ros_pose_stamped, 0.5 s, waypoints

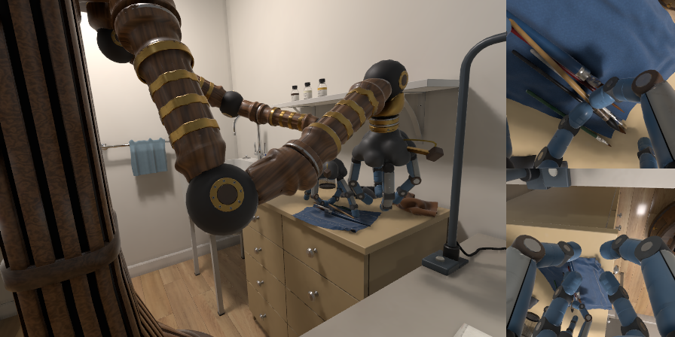R 575 -403 284, 21 14 -97, -69 72 -5, 40, tips 0 -30 179, 30 0 179, 0 30 178, -30 0 179. L 669 -132 173, 0 0 -100, -100 2 0, 2, tips 0 11 162, 121 0 174, 0 -11 161, -122 0 175. Base. Camera 0 -781 494, 48 86 -18, 86 -50 -7
right_pose: {position: {x: 0.5749, y: -0.4034, z: 0.2842}, orientation: {x: -0.371, y: 0.920, z: 0.025, w: 0.125}}
right_gripper: {position: 0.0402}
right_thumb: {thumb_x: 0.0000, thumb_y: -0.0297, thumb_z: 0.1790}
right_index: {index_x: 0.0299, index_y: -0.0003, index_z: 0.1788}
right_middle: {middle_x: 0.0004, middle_y: 0.0302, middle_z: 0.1784}
right_ring: {ring_x: -0.0299, ring_y: -0.0002, ring_z: 0.1787}
left_pose: {position: {x: 0.6689, y: -0.1320, z: 0.1733}, orientation: {x: -0.698, y: 0.716, z: -0.001, w: 0.001}}
left_gripper: {position: 0.0024}
left_thumb: {thumb_x: 0.0000, thumb_y: 0.0114, thumb_z: 0.1616}
left_index: {index_x: 0.1209, index_y: 0.0000, index_z: 0.1741}
left_middle: {middle_x: 0.0001, middle_y: -0.0106, middle_z: 0.1613}
left_ring: {ring_x: -0.1216, ring_y: -0.0004, ring_z: 0.1746}
base: {forward: 0.0000, left: 0.0000, turn_left: 0.000}

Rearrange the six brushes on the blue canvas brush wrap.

right_pose: {position: {x: 0.5749, y: -0.4036, z: 0.2840}, orientation: {x: -0.371, y: 0.920, z: 0.025, w: 0.125}}
right_gripper: {position: 0.0401}
right_thumb: {thumb_x: 0.0000, thumb_y: -0.0304, thumb_z: 0.1788}
right_index: {index_x: 0.0298, index_y: -0.0003, index_z: 0.1788}
right_middle: {middle_x: 0.0004, middle_y: 0.0300, middle_z: 0.1784}
right_ring: {ring_x: -0.0301, ring_y: -0.0002, ring_z: 0.1785}
left_pose: {position: {x: 0.6685, y: -0.1323, z: 0.1709}, orientation: {x: -0.715, y: 0.699, z: 0.000, w: 0.001}}
left_gripper: {position: 0.0000}
left_thumb: {thumb_x: 0.0000, thumb_y: 0.0101, thumb_z: 0.1602}
left_index: {index_x: 0.1215, index_y: 0.0000, index_z: 0.1739}
left_middle: {middle_x: 0.0001, middle_y: -0.0074, middle_z: 0.1592}
left_ring: {ring_x: -0.1219, ring_y: -0.0004, ring_z: 0.1745}
base: {forward: 0.0002, left: -0.0001, turn_left: 0.000}
